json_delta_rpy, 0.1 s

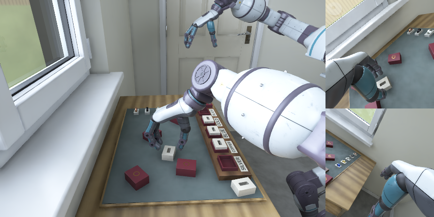R 589 -512 264, 0 0 -100, 100 0 0, 119, tips 21 -14 152, 30 130 154, 6 130 155. L 803 72 61, 0 0 -100, -97 26 0, 46, tips 21 -25 153, 34 -91 155, 9 -92 154. Base. Camera 843 619 452, -4 -90 -44, -100 5 -1

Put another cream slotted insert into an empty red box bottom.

{"left": {"position": {"x": 0.0, "y": -0.1, "z": -1.9}}}
